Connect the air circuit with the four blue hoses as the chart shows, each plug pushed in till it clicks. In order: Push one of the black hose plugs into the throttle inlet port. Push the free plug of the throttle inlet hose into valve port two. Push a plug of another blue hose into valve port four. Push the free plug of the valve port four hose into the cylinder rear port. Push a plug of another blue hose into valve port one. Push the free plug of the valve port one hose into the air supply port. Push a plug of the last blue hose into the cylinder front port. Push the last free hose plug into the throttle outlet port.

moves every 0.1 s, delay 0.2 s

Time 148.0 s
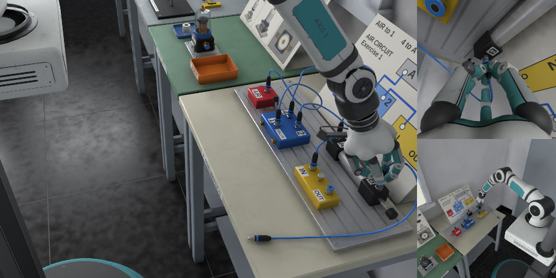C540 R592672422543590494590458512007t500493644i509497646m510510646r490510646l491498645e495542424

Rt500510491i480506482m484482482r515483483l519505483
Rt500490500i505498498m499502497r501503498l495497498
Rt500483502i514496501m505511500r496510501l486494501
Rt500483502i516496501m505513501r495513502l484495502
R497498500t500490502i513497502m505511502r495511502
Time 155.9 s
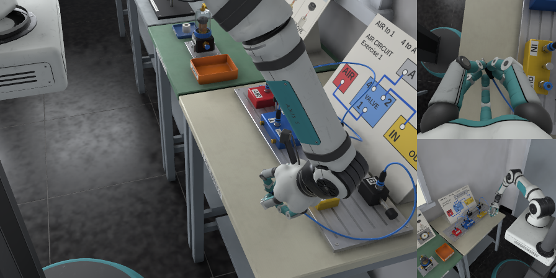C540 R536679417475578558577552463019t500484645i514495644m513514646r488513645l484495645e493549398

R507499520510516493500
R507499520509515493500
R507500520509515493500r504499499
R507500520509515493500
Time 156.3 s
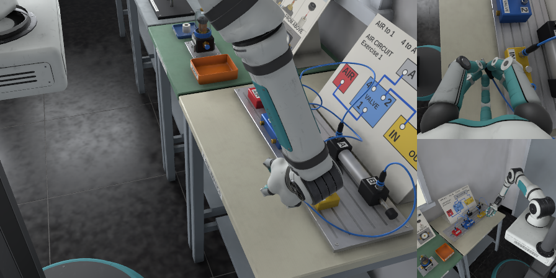C540 R541679426498570571572551453019t500484645i514495644m513514646r487513645l484495645e492547397

R507500520509515494500
R506500520509515494500i499500500
R506501518509514494500t500497502i504499502m498502501r502503502l498499502
R507505512505509496500
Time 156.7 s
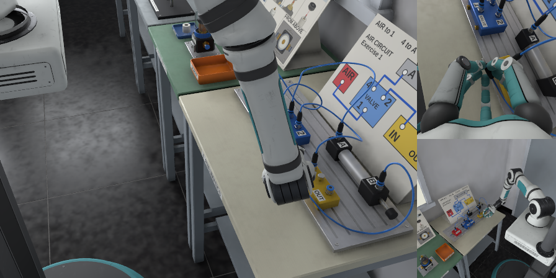C540 R545679435521559578565551444018t500484645i514495644m513514646r488513645l484495645e493548397

R508509506502503498500t500495501i506498502m499504501r501505502l496499502
R507507502t500495500i506498501m500505500r500506500l496499501
R503504501l496499500
R502503501r499504499
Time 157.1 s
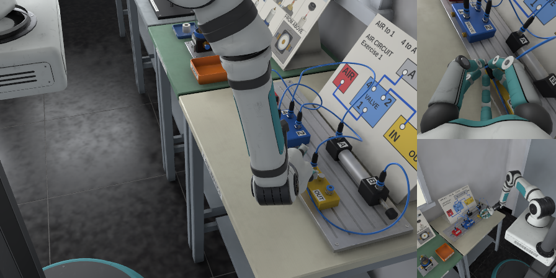C540 R549681439532553579561552440025t500480647i519494647m513517647r487517648l481494647e494552399

R502503501
Rm500500499r500502500
R501500500m500499500
hold
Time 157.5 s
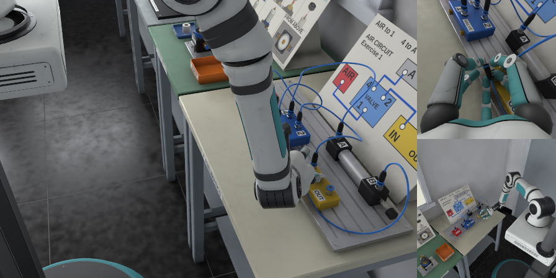C540 R550683439532553579561552440030t500477647i522493647m513520647r486518646l478493646e494555400

Rr501504502
hold
hold
Rt500501500i499500500m499499500r501503501l501500500
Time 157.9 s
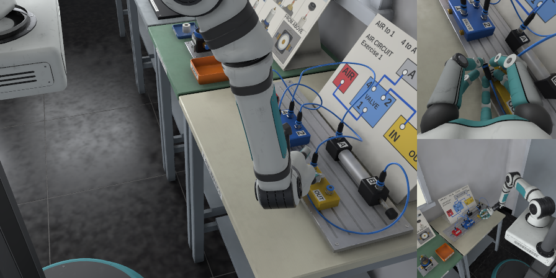C540 R550683439532553579561552440029t500477647i522493647m513519647r486517646l478493646e494555400

Rt500504500i495502500m497496500r503499501l504501500
R499499501t500505500m497495500r503498501
Rt500505500i494502499m497495499r504497500l505502500
Rt500501499i497501498m498497498l502501499
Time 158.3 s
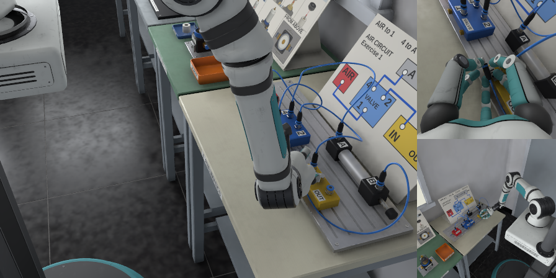C540 R550683439532553579561552440026t500480647i520494647m512517647r486517647l480493647e494555400

Rt500510494i485505491m490487491r512487491l515505491
Rt500517490i476508484m484480484r517480483l524508484
Rt500514492i481506488m487484487r514484486l519506488
Rt500516490i477508483m485480482r516481483l522508484
